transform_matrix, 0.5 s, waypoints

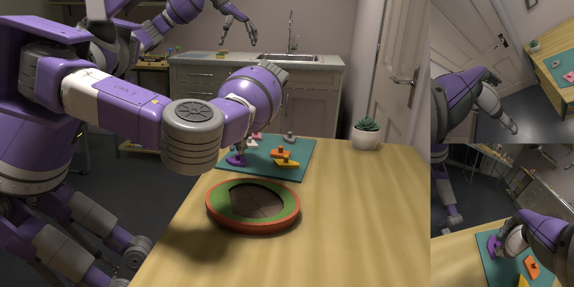R 441 28 51, 0 0 -100, -44 90 0, 22, tips 15 28 124, 24 65 125, 6 65 125, -10 40 66. L 426 499 278, 0 0 -100, -100 0 0, 96, tips 15 12 123, 21 -106 124, 4 -106 125, -13 -107 122. Base. Camera 441 -824 381, -7 93 -35, 100 7 1
right matrix: -0.899 -0.437 -0.003 0.441 -0.437 0.899 -0.002 0.028 0.004 -0.001 -1.000 0.051; gripper: 0.022; thumb: 0.015 0.028 0.124; index: 0.024 0.065 0.125; middle: 0.006 0.065 0.125; ring: -0.010 0.040 0.066
left matrix: 0.000 -1.000 0.000 0.426 -1.000 0.000 0.000 0.499 0.000 0.000 -1.000 0.278; gripper: 0.096; thumb: 0.015 0.012 0.123; index: 0.021 -0.106 0.124; middle: 0.004 -0.106 0.125; ring: -0.013 -0.107 0.122
base: 0.000 0.000 0.000

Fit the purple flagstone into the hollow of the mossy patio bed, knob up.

right matrix: -0.900 -0.437 -0.003 0.441 -0.437 0.900 -0.002 0.028 0.004 -0.001 -1.000 0.034; gripper: 0.006; thumb: 0.015 0.037 0.124; index: 0.024 0.056 0.126; middle: 0.006 0.055 0.126
left matrix: 0.000 -1.000 0.000 0.425 -1.000 0.000 0.000 0.499 0.000 0.000 -1.000 0.278
